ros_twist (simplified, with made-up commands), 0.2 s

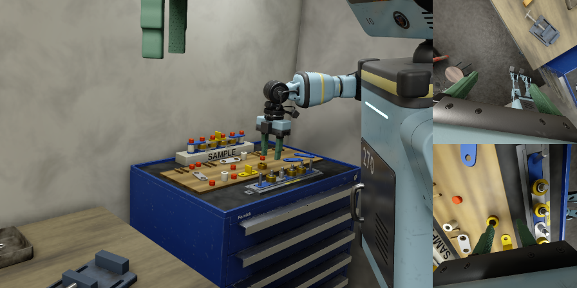R 277 -528 1028, -1 1 -100, -74 67 1, 47. L 440 361 1398, 0 0 -100, 0 -100 0, 110. Base. Camera 331 850 1418, 9 -96 -26, -99 -11 6

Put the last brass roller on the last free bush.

right_twist: {linear: {x: 0.088, y: -0.074, z: -0.067}, angular: {x: 0.00, y: 0.00, z: 0.00}}
right_gripper: {position: 0.047}
left_twist: {linear: {x: 0.000, y: 0.000, z: 0.000}, angular: {x: 0.00, y: 0.00, z: 0.00}}
left_gripper: {position: 0.110}
cmd_vel: {linear: {x: 0.000, y: 0.000}, angular: {z: 0.00}}
